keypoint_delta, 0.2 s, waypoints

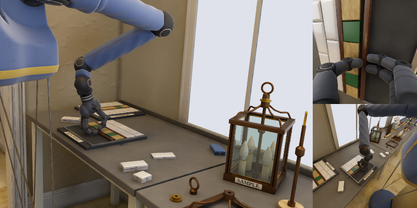R -268 529 1632, 25 95 20, -75 32 -58, 8, tips 0 -17 159, 15 14 160, -15 14 160. Base. Camera 553, 1 22 98, 100 -6 0

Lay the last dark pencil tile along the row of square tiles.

R500500500494503495506498505t500504498i500498500m500498500 B500500500
